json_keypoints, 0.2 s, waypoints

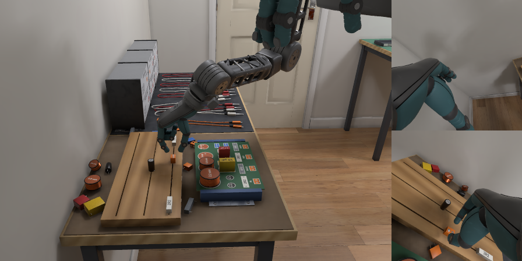R 431 -225 68, 1 -1 -100, 92 -40 1, 12, tips 15 26 124, 15 64 125, 6 43 74, -10 40 66. L 449 243 459, 0 0 -100, -100 0 0, 96, tips 15 12 123, 21 -106 124, 4 -106 125, -13 -107 122. Base. Camera 702 497 514, -38 -81 -45, -90 43 -1
{"right": {"points": [429.1, -224.3, 187.5, 415.6, -219.0, 67.3, 445.4, -231.8, 67.8], "thumb": [15.2, 26.2, 123.9], "index": [15.4, 63.9, 125.0], "middle": [6.3, 43.4, 73.7], "ring": [-10.1, 40.5, 65.6]}, "left": {"points": [448.7, 242.5, 579.3, 390.7, 242.5, 459.3, 506.7, 242.5, 459.3], "thumb": [15.1, 12.0, 123.1], "index": [21.1, -105.7, 124.2], "middle": [4.0, -106.2, 125.3], "ring": [-12.5, -106.9, 121.5]}, "base": [0.0, 0.0, 0.000]}

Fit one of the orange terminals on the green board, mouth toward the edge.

{"right": {"points": [430.5, -225.8, 180.5, 419.5, -221.7, 60.3, 444.2, -232.7, 60.7], "thumb": [15.2, 32.2, 122.9], "index": [15.4, 58.9, 124.0], "middle": [6.3, 43.4, 72.7], "ring": [-10.1, 40.5, 64.6]}, "base": [0.1, 0.1, 0.000]}
